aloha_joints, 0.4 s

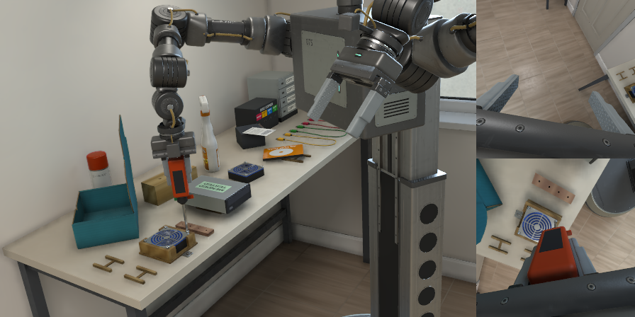R joints 104 13 -114 99 -67 11 101, 516 -111 982, 0 0 -100, -96 28 0, 42. L joints 32 120 1 143 -63 10 -32, 373 459 1256, 64 3 -76, 2 -100 -2, 110. Torso joints 785. Base. Camera 790 1183 1520, -30 -88 -35, -93 36 -10
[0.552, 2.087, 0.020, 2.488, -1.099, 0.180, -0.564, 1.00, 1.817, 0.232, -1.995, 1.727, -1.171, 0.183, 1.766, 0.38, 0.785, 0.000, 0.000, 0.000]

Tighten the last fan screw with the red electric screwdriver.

[0.538, 2.088, 0.026, 2.483, -1.095, 0.176, -0.564, 1.00, 1.800, 0.230, -2.001, 1.718, -1.163, 0.169, 1.759, 0.29, 0.785, 0.000, 0.000, 0.000]
